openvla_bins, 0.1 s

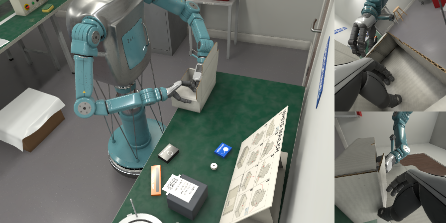R 116 -77 1494, 86 42 29, 40 -91 13, 43, tips 15 17 125, 22 75 126, 4 74 125. L 169 -120 1629, 16 73 66, 38 -67 64, 36, tips 15 -21 124, 21 -72 126, 4 -72 126. Base. Camera 1880, -10 -71 -69

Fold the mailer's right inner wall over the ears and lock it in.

129 130 129 116 124 134 102 128 129 128 128 128 128 128 128 128 128 128 128 128 128 128 94 128 128 128 128 128 128 128 128 128 128 128 128
